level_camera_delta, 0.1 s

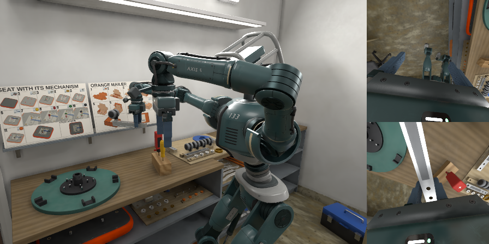R -256 334 1234, 1 100 0, 29 -1 96, 30. L -56 206 630, 0 100 0, -26 0 96, 110. Base. Camera 1408, 0 25 97, 100 -1 0

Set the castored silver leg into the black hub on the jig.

R500499501500500501470 L500500501 B558522500
